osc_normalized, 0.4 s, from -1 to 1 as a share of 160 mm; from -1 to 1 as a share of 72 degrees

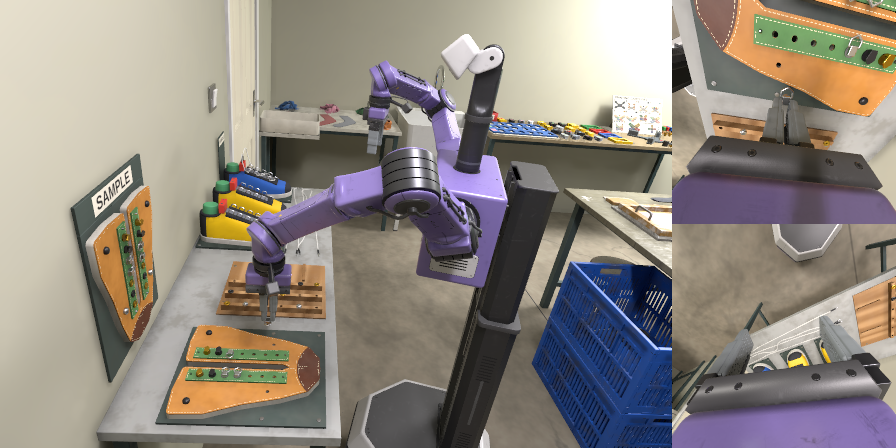R 325 -224 318, 0 0 -100, 0 100 0, 94. L 438 374 67, 0 -1 -100, 96 28 0, 9. Base. Camera 140 1113 707, 19 -87 -45, -97 -25 8

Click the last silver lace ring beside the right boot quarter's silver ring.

[0.000, 0.000, 0.000, 0.000, 0.000, 0.000, -1.00, 0.112, 0.336, -0.020, 0.000, 0.000, 0.000, 1.00, 0.000, 0.000, 0.000]
